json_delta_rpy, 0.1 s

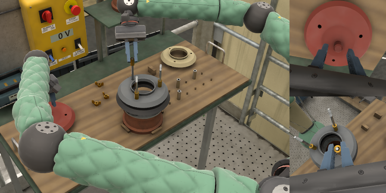R 803 94 279, -62 40 -68, 54 84 0, 15. L 956 393 101, 0 0 -100, 0 100 0, 44. Base. Camera -57 746 1043, 58 -48 -66, -63 -78 1

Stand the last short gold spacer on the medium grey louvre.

{"right": {"position": {"x": 0.4, "y": 0.3, "z": -15.5}, "grip": 0.00}}
